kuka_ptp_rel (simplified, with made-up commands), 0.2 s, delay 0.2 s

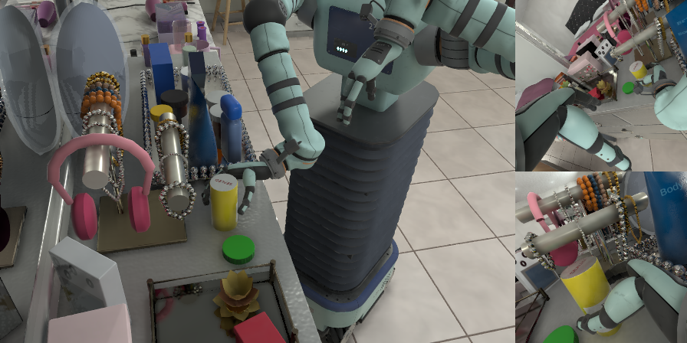R joints 114 3 -126 70 -155 93 3, 638 38 49, 89 27 -37, 29 -96 0, 61, tips 13 2 105, 18 75 105, 4 76 105. L joints 95 75 -52 125 118 -113 108, 449 185 241, 0 0 -100, -100 0 0, 81, tips 13 10 103, 18 -89 104, 3 -89 105. Torso joints 240. Camera 1097 476 648, -61 -48 -63, -64 77 3

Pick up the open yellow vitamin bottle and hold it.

R: GRIP(45.3)
R: SET_thumb({thumb_x 0.1, thumb_y 3.9, thumb_z 0.0})
R: SET_index({index_x 0.0, index_y -3.8, index_z 0.0})
R: SET_middle({middle_x 0.0, middle_y -3.8, middle_z 0.0})
